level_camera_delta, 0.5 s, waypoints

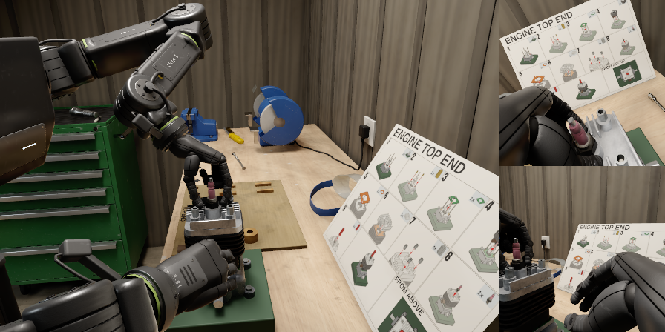R -73 288 398, -4 62 78, 87 -36 34, 11, tips 13 27 105, 18 51 105, 3 51 105, -10 52 102, -23 53 92. L -72 264 542, 9 94 -34, -98 2 -21, 16, tips 13 -20 105, 13 -60 106, 6 -36 62, -8 -34 56, -18 -33 50. Base. Camera 462, -1 35 94, 100 4 0

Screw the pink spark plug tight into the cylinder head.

R500500501500500500500i500501500m500500500r500500500l500500500 L501499501502495499501t500500500i500500500m500500500r500501499l500500500 B500500500
